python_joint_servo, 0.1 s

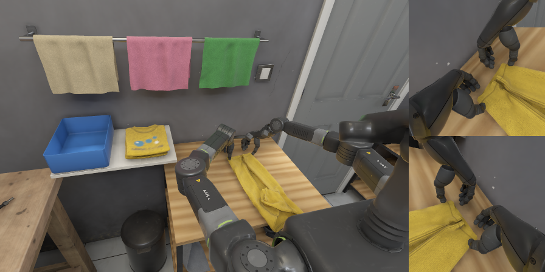R joints 90 22 -94 51 102 -46 -8, 682 -110 38, -9 10 -99, 83 56 -2, 38, tips 15 21 125, 21 73 125, 4 74 125, -12 74 122, -27 76 109. L joints 85 12 -84 55 71 -51 27, 671 0 35, -7 -12 -99, -93 38 2, 38, tips 15 -21 124, 21 -73 125, 4 -73 125, -12 -74 122, -28 -75 109. Torso joints 234. Base. Camera -87 374 731, 78 -24 -58, -25 -97 6
right.servo_j([1.567, 0.390, -1.649, 0.896, 1.787, -0.807, -0.138])
right.gripper.move(0.038)
right.move_thumb(0.015, 0.021, 0.125)
right.move_index(0.021, 0.073, 0.125)
right.move_middle(0.004, 0.074, 0.125)
right.move_ring(-0.012, 0.074, 0.122)
right.move_little(-0.027, 0.076, 0.109)
left.servo_j([1.479, 0.204, -1.474, 0.966, 1.239, -0.884, 0.475])
left.gripper.move(0.038)
left.move_thumb(0.015, -0.021, 0.124)
left.move_index(0.021, -0.073, 0.125)
left.move_middle(0.004, -0.073, 0.125)
left.move_ring(-0.012, -0.074, 0.122)
left.move_little(-0.028, -0.075, 0.109)
torso.move(0.234)
base.move(0.000, 0.000, 0.000)

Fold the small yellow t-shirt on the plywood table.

right.servo_j([1.564, 0.386, -1.647, 0.890, 1.787, -0.807, -0.141])
right.move_thumb(0.015, 0.020, 0.125)
left.servo_j([1.475, 0.190, -1.473, 0.948, 1.238, -0.880, 0.470])
left.move_middle(0.004, -0.074, 0.125)
